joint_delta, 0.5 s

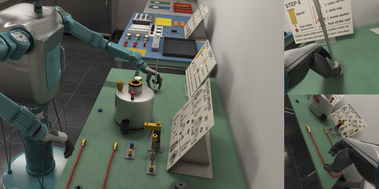R joints 62 108 -90 108 134 -26 -66, 329 -499 114, 0 0 -100, 87 50 0, 40, tips 15 19 124, 23 74 125, 6 74 125. L joints 49 41 -50 66 51 -30 49, 655 310 31, 20 -45 -87, -94 -34 -5, 25, tips 16 -19 124, 15 -75 125, 6 -43 73. Torso joints 260. Base. Camera 678 -1330 868, -5 88 -48, 99 10 6

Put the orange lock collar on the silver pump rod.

Rt500500500i500500500m500500500 L493569515568542473491499t500501500i500501500m500500501 B500500500
